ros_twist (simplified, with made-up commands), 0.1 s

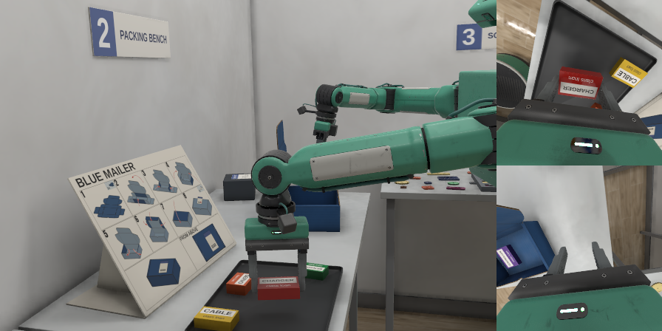R 554 -330 153, 18 -2 -98, -24 -97 -3, 50. L 675 536 67, 0 0 -100, 100 6 0, 74. Base. Camera 641 1388 449, 9 -98 -19, -100 -9 -4

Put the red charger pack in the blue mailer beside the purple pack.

right_twist: {linear: {x: 0.000, y: 0.004, z: 0.002}, angular: {x: 0.00, y: 0.00, z: 0.00}}
right_gripper: {position: 0.050}
left_twist: {linear: {x: -0.040, y: -0.224, z: 0.026}, angular: {x: -0.01, y: -0.07, z: -0.09}}
left_gripper: {position: 0.064}
cmd_vel: {linear: {x: 0.000, y: 0.000}, angular: {z: 0.00}}
